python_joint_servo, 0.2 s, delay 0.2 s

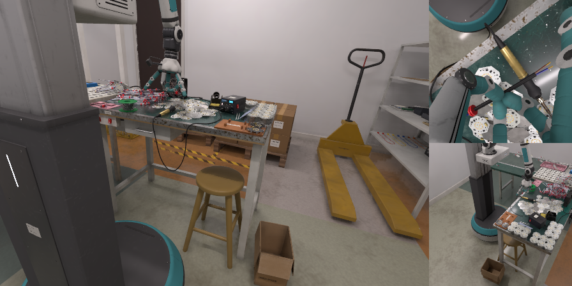R joints 1 50 112 4 26 -5, 485 2 865, -14 3 -99, 99 2 -14, 2, tips 0 -7 132, 101 -33 139, 6 7 133, -6 7 133, -102 -33 138. Torso joints 825. Base. Camera -391 -547 1047, 87 30 -39, 35 -93 6
arm.servo_j([0.014, 0.877, 1.953, 0.065, 0.451, -0.088])
arm.gripper.move(0.002)
arm.move_thumb(0.000, -0.007, 0.132)
arm.move_index(0.101, -0.033, 0.139)
arm.move_middle(0.006, 0.007, 0.133)
arm.move_ring(-0.006, 0.007, 0.133)
arm.move_little(-0.102, -0.033, 0.138)
torso.move(0.825)
base.move(0.000, 0.000, 0.000)

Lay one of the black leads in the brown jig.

arm.servo_j([0.213, 0.902, 1.881, -0.052, 0.495, -0.177])
arm.gripper.move(0.000)
arm.move_thumb(0.000, -0.006, 0.131)
arm.move_index(0.102, -0.033, 0.138)
arm.move_middle(0.004, 0.004, 0.131)
arm.move_ring(-0.004, 0.005, 0.131)
